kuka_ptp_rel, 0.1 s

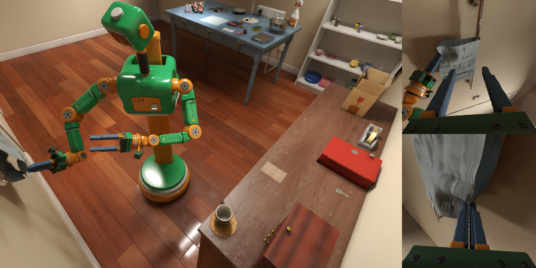R joints 34 56 -75 74 104 88 -136, 466 -401 892, 71 -36 60, 45 -43 -78, 2. L joints 41 15 -61 100 -11 4 -34, 390 -163 952, 33 -89 31, -10 29 95, 51. Torso joints 642. Camera 908 200 1554, -69 6 -72, 4 100 5

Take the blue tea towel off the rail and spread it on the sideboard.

R: GRIP(0.0)
